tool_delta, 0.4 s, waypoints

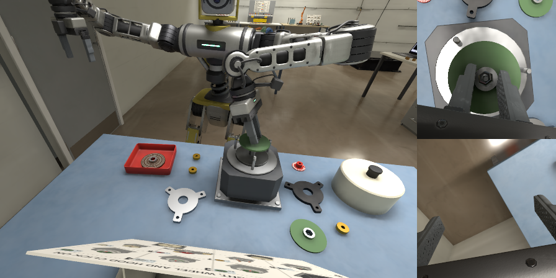R -466 167 750, 0 100 0, 90 0 -44, 110. L 143 309 457, 36 92 -19, -46 0 -89, 26. Base. Camera 498, 1 57 82, 100 -2 0

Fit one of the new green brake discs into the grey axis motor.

R500500500 L488500528500500500490 B500500500
